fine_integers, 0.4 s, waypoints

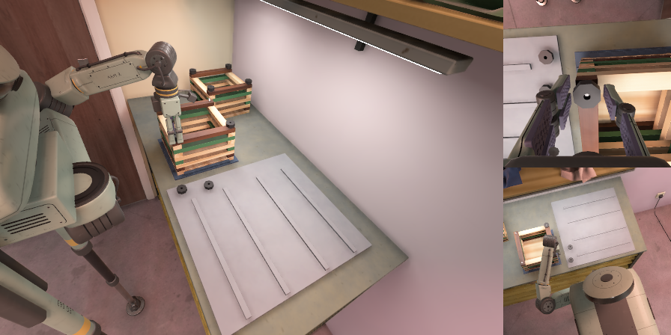R 486 217 189, 0 0 -100, 7 100 0, 43. Base. Camera 357 -448 674, 41 59 -69, 86 -49 10
48631,21733,18936,-1049,-31356,-4,4324,0,0,0

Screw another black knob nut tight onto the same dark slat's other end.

48659,21704,18906,5280,-30936,14,4321,-12,-14,0
